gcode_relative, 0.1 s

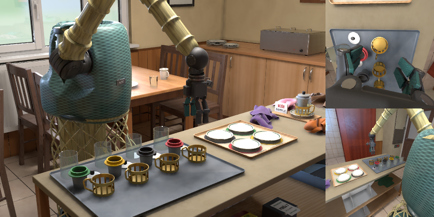R 752 -116 191, 0 0 -100, 89 -45 0, 92. Base. Camera 1635 -1311 669, -63 72 -29, 75 66 -1

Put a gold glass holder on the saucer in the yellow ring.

G91 G1 X0.3 Y2.5 Z-24.7
